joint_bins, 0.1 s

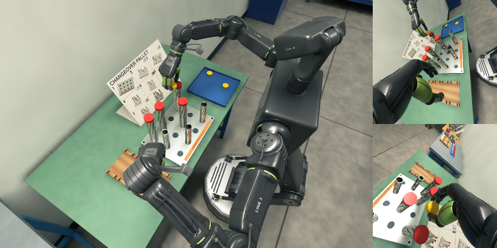R joints 96 27 -80 86 107 -68 -20, 498 0 288, 0 0 -100, 19 98 0, 30, tips 15 24 124, 23 68 125, 6 68 125, -10 43 56, -22 41 51. L joints 59 88 -30 102 123 -92 -42, 353 388 336, 0 0 -100, -42 91 -1, 52, tips 15 -14 124, 24 -80 125, 6 -80 125, -10 -40 66, -22 -39 59. Torso joints 447. Base. Camera 164 597 977, 23 -51 -83, -92 -40 0

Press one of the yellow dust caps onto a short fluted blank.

128 115 129 121 127 128 130 40 128 128 128 128 128 128 128 128 128 128 128 128 128 128 128 128 128 128 128 128 128 128 138 128 128 128 128 128 128 128 128 128 128 128 128 128 128 128 128 128 128 128
